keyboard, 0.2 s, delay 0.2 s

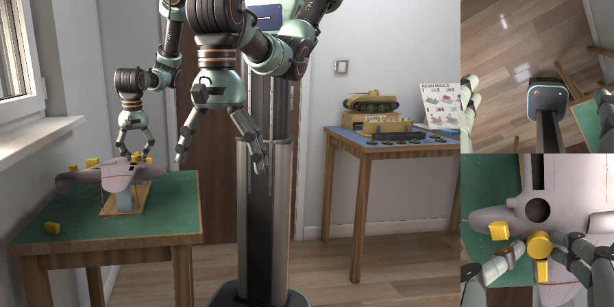R -302 288 1055, -3 100 10, -99 -2 -12, 28, tips 0 -22 145, 12 23 146, -12 23 147. L -20 161 553, 0 100 0, -93 0 38, 126, tips 0 75 145, 12 -74 147, -12 -74 147. Base. Camera 428, 0 26 96, 100 1 0

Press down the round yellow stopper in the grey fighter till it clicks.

R> a6 r7 k1 z7 index 0 1 0
